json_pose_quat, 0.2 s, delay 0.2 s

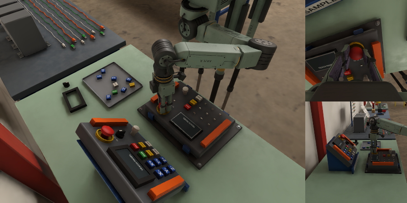R 608 186 84, 0 0 -100, -33 -94 0, 35. Base. Camera 962 545 716, -41 -49 -77, -74 67 -3
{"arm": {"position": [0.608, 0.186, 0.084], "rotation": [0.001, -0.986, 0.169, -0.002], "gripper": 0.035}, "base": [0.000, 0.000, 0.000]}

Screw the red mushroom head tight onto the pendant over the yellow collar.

{"arm": {"position": [0.607, 0.185, 0.084], "rotation": [0.001, -0.985, 0.173, -0.002], "gripper": 0.046}}
